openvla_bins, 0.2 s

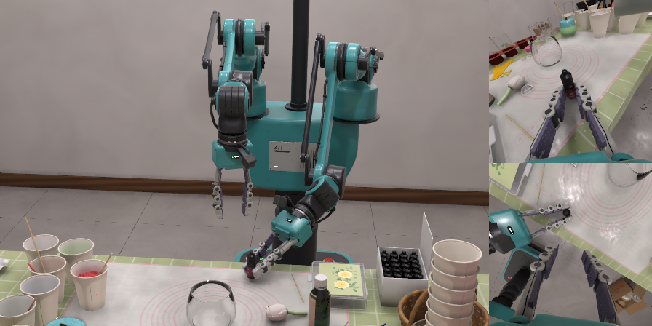R -27 104 1600, 0 93 37, -97 9 -24, 50. L 23 238 1594, -65 61 -45, -70 -26 67, 19. Camera 1585, 0 -93 -37

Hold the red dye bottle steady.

140 129 126 128 128 128 109 125 120 147 128 128 128 0
